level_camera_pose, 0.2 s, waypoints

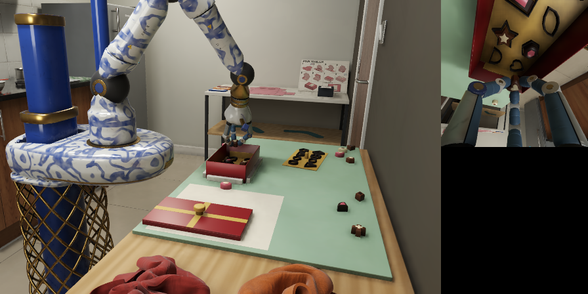R 58 335 1193, -4 94 35, -95 -15 28, 18, tips 0 -16 146, 15 9 147, -15 9 146. Base. Camera 424, 1 29 96, 100 -2 0
R514584548496594535405485528018t500500500i500500500m500500500 B500500500

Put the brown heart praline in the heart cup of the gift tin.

R513590551496593535405485527003t500503499i496497498m504497499
